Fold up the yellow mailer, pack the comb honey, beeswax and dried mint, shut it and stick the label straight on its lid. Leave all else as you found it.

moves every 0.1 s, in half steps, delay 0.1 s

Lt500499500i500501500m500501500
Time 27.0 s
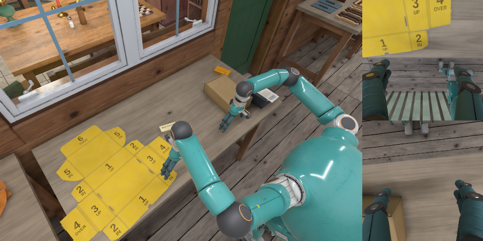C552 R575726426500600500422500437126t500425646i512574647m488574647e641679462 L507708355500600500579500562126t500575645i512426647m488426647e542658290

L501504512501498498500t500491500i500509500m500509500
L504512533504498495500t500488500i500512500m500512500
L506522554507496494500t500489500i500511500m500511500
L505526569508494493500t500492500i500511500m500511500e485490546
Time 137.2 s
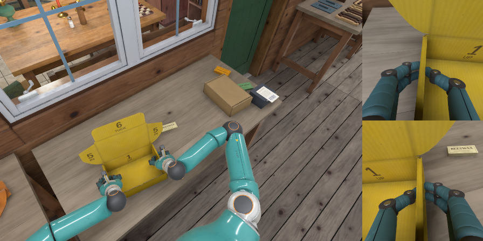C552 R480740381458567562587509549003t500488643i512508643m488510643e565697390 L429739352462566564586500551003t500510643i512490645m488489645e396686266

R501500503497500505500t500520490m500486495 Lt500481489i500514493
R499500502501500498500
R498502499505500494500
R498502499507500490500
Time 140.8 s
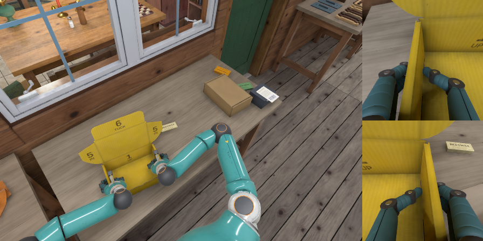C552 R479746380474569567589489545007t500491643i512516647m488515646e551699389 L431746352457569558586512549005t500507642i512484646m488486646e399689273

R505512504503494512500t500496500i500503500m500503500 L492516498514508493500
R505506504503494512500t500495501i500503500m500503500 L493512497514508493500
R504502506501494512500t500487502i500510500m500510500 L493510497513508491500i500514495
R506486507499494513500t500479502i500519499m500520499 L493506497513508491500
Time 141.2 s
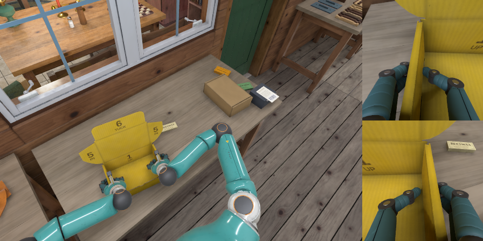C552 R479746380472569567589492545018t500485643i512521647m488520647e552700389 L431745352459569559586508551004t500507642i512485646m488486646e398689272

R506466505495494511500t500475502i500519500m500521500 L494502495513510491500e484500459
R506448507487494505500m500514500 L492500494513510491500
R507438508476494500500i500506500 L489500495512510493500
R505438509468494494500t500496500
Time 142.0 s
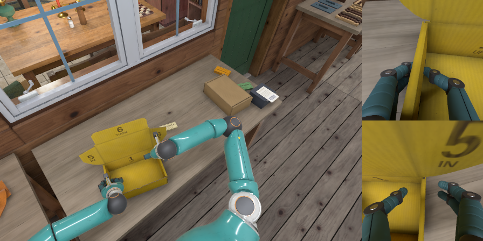C552 R481725380479589540588499548062t500460645i512540647m488539647e560686389 L430745351465568564588501548004t500508643i512487646m488487646e396688266

R567476518475482484500
R586484523476478484500
R593488524479476484500e595484485
R577492529484472486500e578490484
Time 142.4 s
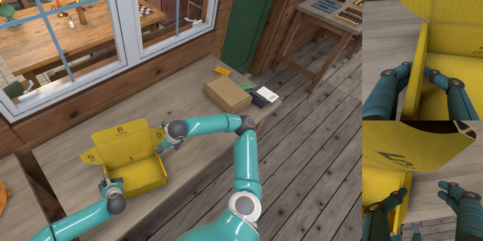C552 R498721384485597521579499561062t500460645i512540647m488539647e578683387 L430745351465568564588501547004t500508643i512488646m488487646e396688266

R556494537487470490500e555496486
R534500545493468492500
R521502550498464495500
R515504553500464496500
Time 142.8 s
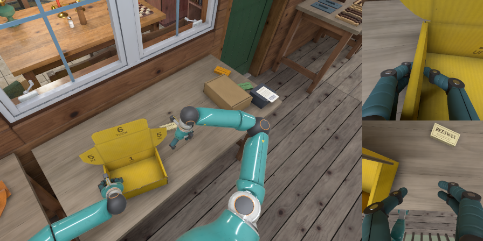C552 R507720393487598512562499579062t500460645i512540647m488539647e587683385 L430745351465568565588501547004t500508643i512488646m488487646e396689266

R513502552499464497500
R511502552499464497500
R513504552499464497500
R509504551499464497500
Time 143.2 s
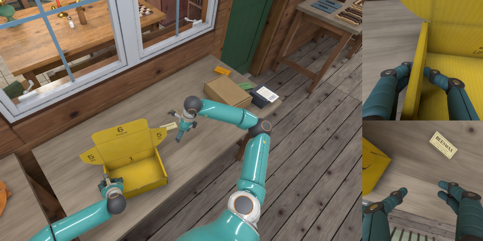C552 R510720404486599507539499592062t500460645i512540647m488539647e589684384 L430745351465568564588501547004t500508643i512488646m488487646e396688266

R503504550499464497500
R489506548502462496500
R476508546502462496500
R468508545499464497500
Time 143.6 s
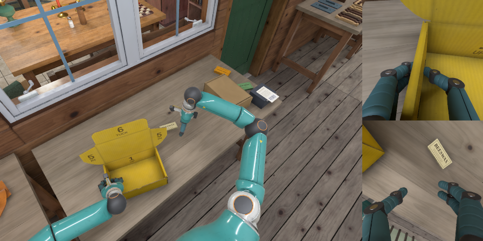C552 R509721415486599503512498599062t500460645i512540647m488539647e583687387 L430745351465568564588501547004t500508643i512488646m488487646e396688266

R466508544499464497500
R469508543501464498500
R469508543501464498500
R466506544499464497500
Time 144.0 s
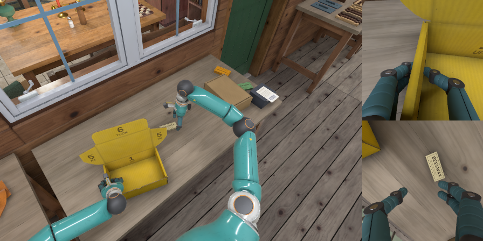C552 R502723424488599499485499599062t500460645i512540647m488539647e571689389 L430745351465568564588501547004t500508643i512488646m488487646e396688266

R467508542499464497500
R471514539501468498500
R475524535501472498500
R484542521501482498500
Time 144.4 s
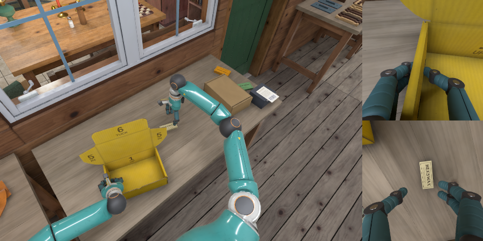C552 R496726432490599495462501592062t500460645i512540647m488539647e557689389 L430745351465568564588501547004t500508643i512488646m488487646e396688266

R494562508
R499562502
R500548500
R500526500
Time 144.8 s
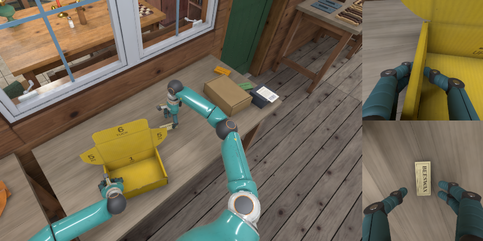C552 R495738433491599495459500591062t500460645i512540647m488539647e557695390 L430745351465568564588501547004t500508643i512488646m488487646e396688266

R500510500
R500502500
hold
Rt500501500i500499500m500499500
R500504500
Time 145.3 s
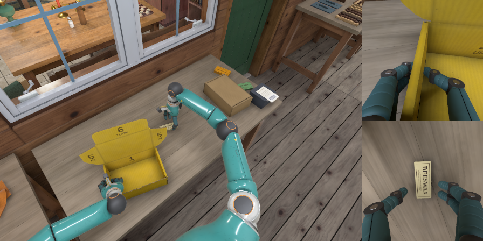C552 R495739434491599495459500591062t500460645i512540647m488539647e557695390 L430745351465568564588501547004t500508643i512488646m488487646e396688266

R497508501
R497512501
R497512501
R497512501
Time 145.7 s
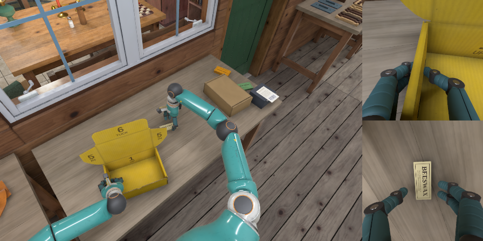C552 R495742434491599495459500591061t500461645i512539647m488538647e557696390 L430745351465568564588501547004t500508643i512488646m488487646e396688266

R497512501
R498512499
R498510499
R497510501500502500500
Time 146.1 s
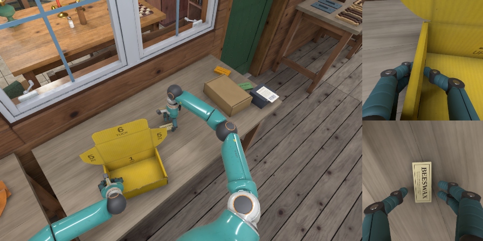C552 R494744434491599495459500591061t500461645i512539647m488538647e557697390 L430745351465568564588501547004t500508643i512488646m488487646e396688266

R497512501
R498514499
R498512499
R499510502
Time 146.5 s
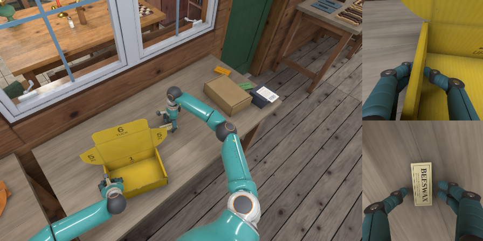C552 R494747434491599496460500592061t500461645i512539647m488538647e557699390 L430745351465568564588501547004t500508643i512488646m488487646e396688266

R499510502
R497512501
R500500500 L500500500500500500500
Rm500501501
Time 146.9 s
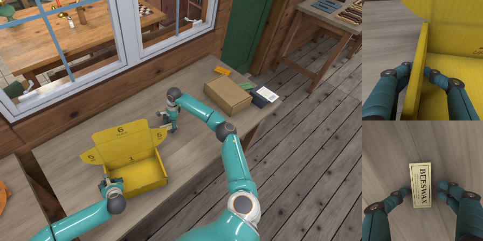C552 R494747434490599496460500592061t500461645i512539647m488538646e557699390 L431745351465569564588501547004t500508643i512488646m488487646e396688266

hold
Li500509496m500513494
hold
hold
Rt500502500i500498500m500498500
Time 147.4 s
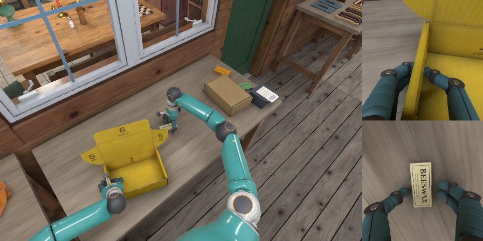C552 R494747434491599496460500592061t500461645i512539647m488538647e557699390 L430745351465568564588501547004t500508643i512488646m488487646e396688266

Rt500505500i500495500m500495500
hold
Rt500505500i500495500m500495500
Rt500505500i500495500m500495500
Rt500505500i500495500m500495500
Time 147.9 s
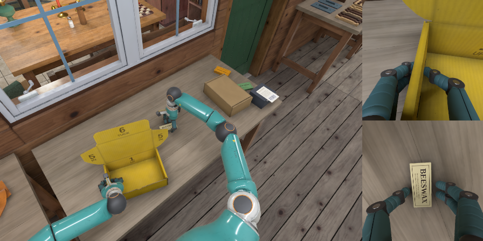C552 R494747434490599496460500592050t500467646i512533647m488534647e557699390 L430745351465568564588501547004t500508643i512488646m488487646e396688266

Rt500505500i500494500m500495500
Rt500505500i500494500m500495500
Rt500505500i500494500m500495500
Rt500505500i500494500m500495500
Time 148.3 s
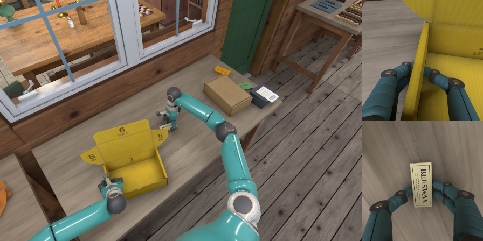C552 R494747434490599496460500592039t500472646i512527647m488530647e557699390 L430745351465568564588501547004t500508643i512488646m488487646e396688266

Rt500501500i500499500m500495500
Rm500495500
Rt500502499i500497499m500499499
Rt500506498i500494498m500497499
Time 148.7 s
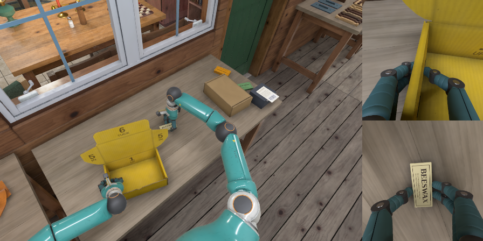C552 R494747434490599496460500592037t500472646i512527647m488527647e557699390 L430745351465568564588501547004t500508643i512488646m488487646e396688266

Rt500510498i500492498m500495499
Rt500511497i500491498m500494499
hold
Rm500493498
hold
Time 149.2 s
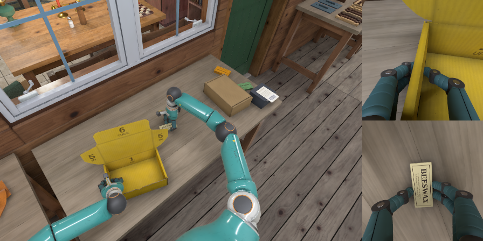C552 R494747434491599496460500592035t500474645i512526647m488527646e557699390 L430745351465568564588501547004t500508643i512488646m488487646e396688266

hold
R498486499500504500500
R498466499500506500500
R498446499500510500500
R504436495500514500500
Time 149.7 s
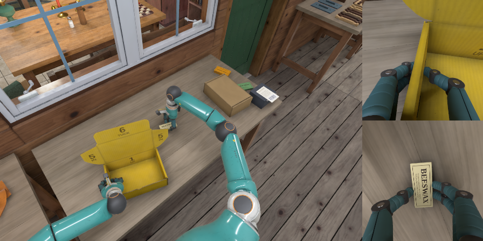C552 R493742434490599496463500593035t500474645i512526647m488526646e556696390 L430745351465568564588501547004t500508643i512488646m488487646e396688266

R521444483500520500500
R540462470500526500500
R555474462500532500500
R562478458500536500500
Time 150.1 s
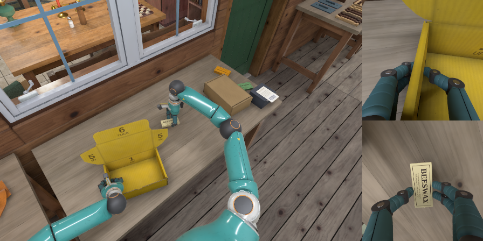C552 R499732429490599498479500598035t500474645i512526647m488526646e568692390 L430745351465568564588501547004t500508643i512488646m488487646e396688266

R564480457500536500500
R562482456500534500500
R562482456498534499500
R559480455498536499500
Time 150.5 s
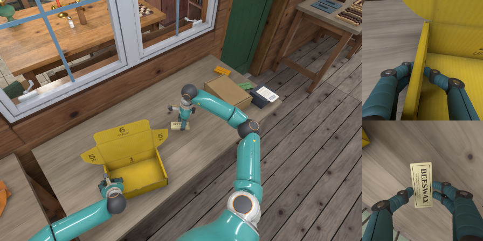C552 R513728420490599501505499600035t500474645i512526647m488526646e586689386 L430745351465568564588501547004t500508643i512488646m488487646e396688266

R544482448498536499500
R525486441500536500500
R506488436500536500500
R496488434498536499500
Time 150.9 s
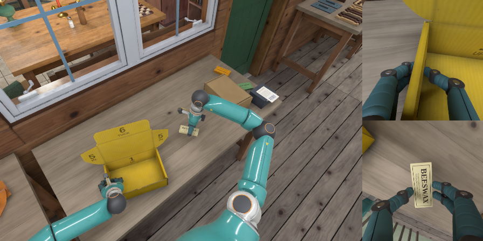C552 R521724408490599504532499595035t500474645i512526647m488526646e595686382 L430745351465568564588501547004t500508643i512488646m488487646e396688266

R492488432498536499500
R491488430500536500500
R488490431500534500500
R480490433499534502500e482490505
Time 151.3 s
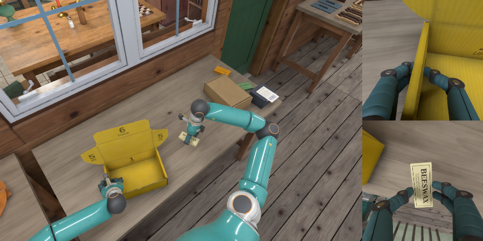C552 R519722393492599507556499583035t500474645i512526647m488526646e595684382 L430745351465568564588501547004t500508643i512488646m488487646e396688266

R454494443499532502500e452496517
R427498453500530500500e418502528
R409500459498528499500
R403498461500528500500
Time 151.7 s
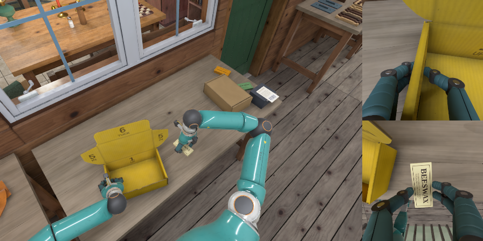C552 R508721381493599508573500568035t500474645i512526647m488526646e580684387 L430745351465568564588501547004t500508643i512488646m488487646e396688266

R403500461500528500500
R403502461499526502500e392484500
R406508465502524501500e406480493
R416520467502520501500e416496491
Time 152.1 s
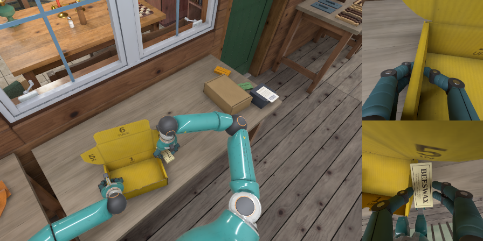C552 R486721373495599509585500552035t500474645i512526647m488526646e556682388 L430745351465568564588501547004t500508643i512488646m488487646e396688266

R443546475500512500500e443516495 Lt500493496i500507497m500511495
R469566486499506502500 Lt500491496i500509497m500513495
R489578495
R500580500m500497500 Lt500489495i500509497m500515494
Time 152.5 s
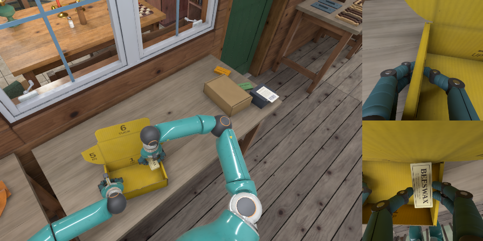C552 R475730368495599510590500544035t500472646i512524647m488524645e547686387 L431745351465569563588501547004t500509643i512488646m488487646e396688267

R507584503m500496500
R497502505499500502500 L498502504500500500500
hold
hold
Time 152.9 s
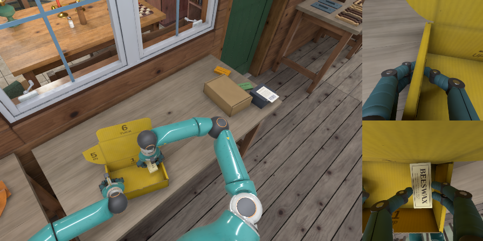C552 R474731368498599511590497544035t500473645i512525647m488525646e545686387 L431745351464570562588502548004t500509643i512488646m488487646e396688268

hold
hold
R499502497
R495500491
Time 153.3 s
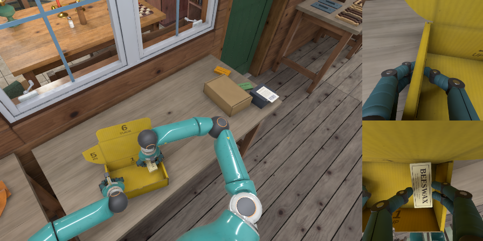C552 R474731368496599511590499544035t500473645i512525647m488525646e545686387 L431745351464569562588502548004t500509643i512488646m488487646e396688268

R487500481499502502500
R481502474498506504500 L500500500
R481512474496510503500
R484526477496512503500
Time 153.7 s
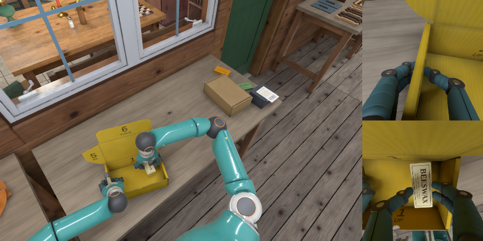C552 R471732364495599510591500541035t500473645i512525647m488526646e542687386 L431745351464569563588502548004t500509643i512488646m488487646e396688267

R489542486t500510498m500493499
R496550494500502500500
R499544497
R500532500
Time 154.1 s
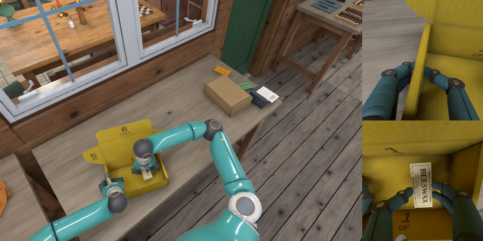C552 R469741361495599509593501537035t500473646i512525647m488526646e540692386 L431745351464569563588502548004t500509643i512488646m488487646e396688267

R500518500
hold
hold
hold
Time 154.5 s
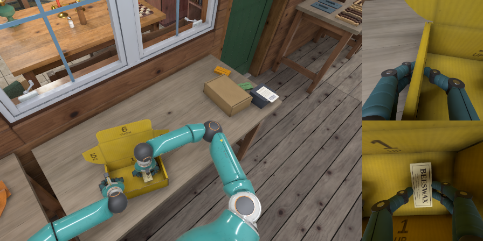C552 R469744361495599509593501537035t500473646i512525647m488526646e540693386 L431745351464569563588502548004t500509643i512488646m488487646e396688267

R500500500
R500506500
R500510500m500492498
R500512500
R500512500
R500512500
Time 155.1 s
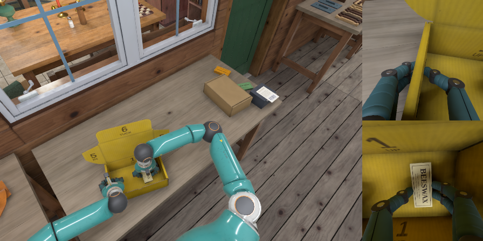C552 R469746361495599509593501537035t500473646i512525647m488525646e540694387 L431745351464569563588502548004t500509643i512488646m488487646e396688267

R500498500
R500498500
hold
hold
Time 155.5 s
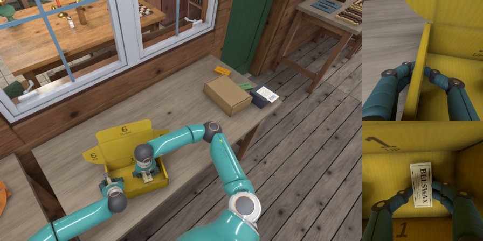C552 R469746361495599509593501537035t500473646i512525647m488525646e540694387 L431745352464569563588502548004t500509643i512488646m488487646e396688267

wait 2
Rt500507498i500494499m500494498
Rt500502500i500498500m500498500
Rt500499500i500501500m500501500
Rt500498500i500502500m500502500
Rt500497500i500503500m500503500 L500500500
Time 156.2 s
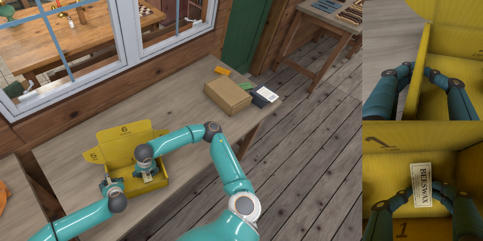C552 R469746361495599509593501537038t500472646i512526647m488527646e540694387 L431745351464569563588502548004t500509643i512488646m488487646e396688267

Rt500496500i500504500m500504500
Rt500494500i500507500m500506500
Rt500496499i500505499
Rm500503500
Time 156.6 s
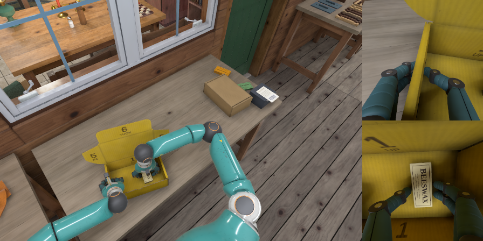C552 R469746361495599509593501537049t500466646i512532647m488532646e540694387 L431745351464569563588502548004t500509643i512488646m488487646e396688267

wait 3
R500498500
R500484500
R500468500501502498500
R500466500
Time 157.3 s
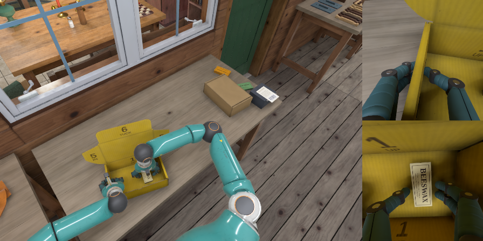C552 R469744361495599509593501537050t500466645i512533646m488533646e540693386 L431745351464569563588502548004t500509643i512488646m488487646e396688267

R500472500
R500484500
hold
hold
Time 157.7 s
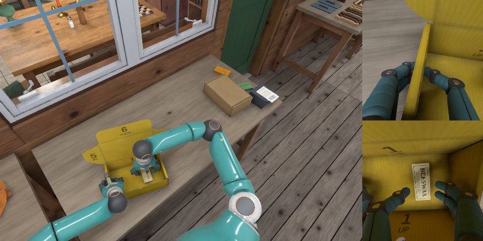C552 R469739361496599510593500536050t500466645i512533646m488533646e539691386 L431745351464569563588502548004t500509643i512488646m488487646e396688267

R500500500
R500496500t500496500i500505500m500505500
R501478498504500500500t500487500i500513500m500513500
R504456495506502501500t500486500i500514500m500514500
R514434493507502503500
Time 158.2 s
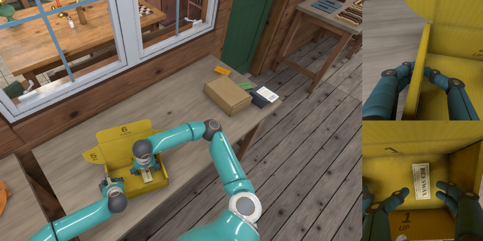C552 R469736361496599512593500536064t500459645i512540647m488540647e539688385 L431745351464569563588502548004t500509643i512488646m488487646e396688267

R528424498509502504500i500505500e525432494
R554434508e555436501
R577452520502498501500
R586476538500496500500 L497500501500498500500
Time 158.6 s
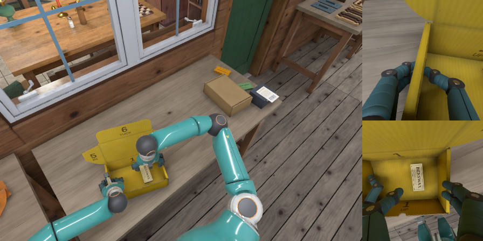C552 R478721362494598516594500535079t500451645i512547647m488547646e550677386 L431745351464569563588502548004t500509643i512488646m488487646e396688267

R585490553502494501500 L495500502500496500500
R582496561502492501500 L489500504500492500500
R580500564502492501500 L485500504500490500500
R571500571503492499500 L482500505502488501500
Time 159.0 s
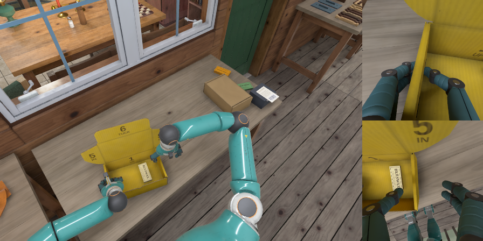C552 R496719373492598517592501540079t500451645i512547647m488547646e573679387 L429745352462569561586502551004t500509643i512488646m488487646e397688268

R557500580503494499500e580498485 L482498505502486501500
R544500589502496501500e562502485 L482500505500486500500
R536500597502496501500e547508489 L482500505500488500500
R533502599502496501500e536506490 L481500507502488501500
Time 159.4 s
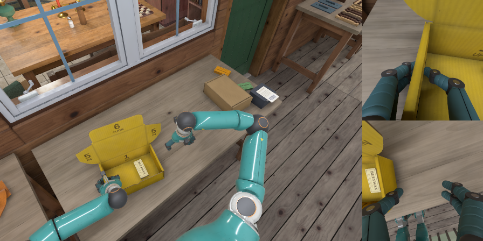C552 R508719391490598519590500544079t500451645i512547647m488547646e587680384 L425745353456569557580502559004t500509643i512488646m488487646e397689270

R531500599502496501500 L481500507502488501500
R534500598502496501500 L482500505500488500500
R539498596503496499500 L482500505502488501500
R549498589503496499500 L482500505502488501500
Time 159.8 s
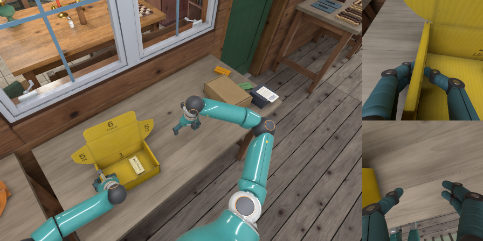C552 R515719412489598519589501547079t500451645i512547647m488547646e592681382 L421745354451569553575502566004t500509643i512488646m488487646e398689272

R558496584504496502500 L482500505499488502500
R563496583504496502500 L485500504499490502500
R564496581502496501500 L489500504502492501500
R564496581502496501500
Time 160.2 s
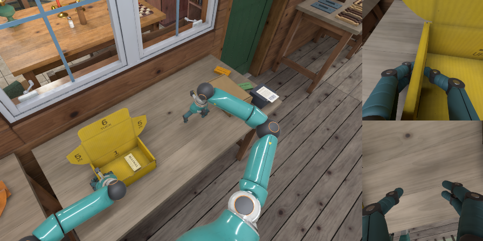C552 R528718431488597520587501549079t500451645i512547647m488547646e596681381 L417745355446569549570503572004t500509643i512488646m488487646e399690273

R562496580504494502500
R566496575
R572496569503496499500
R584498557503496499500
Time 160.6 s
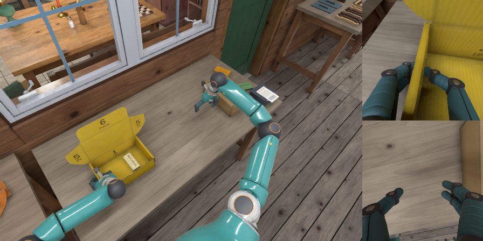C552 R543717448486597521585501552079t500451645i512547647m488547646e597682381 L417745355446569548569503573004t500509643i512488646m488487646e399690273

R591500545502496501500
R597500539502496501500
R597498539504494500500
R595498538
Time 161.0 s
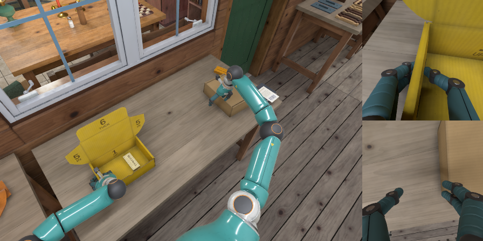C552 R563717458485597521583501555079t500451645i512547647m488547646e600682379 L417745355446569548569503573004t500509643i512488646m488487646e399690273

R591500536502496501500
R574500530
R553500523503498499500
R527500513501498498500
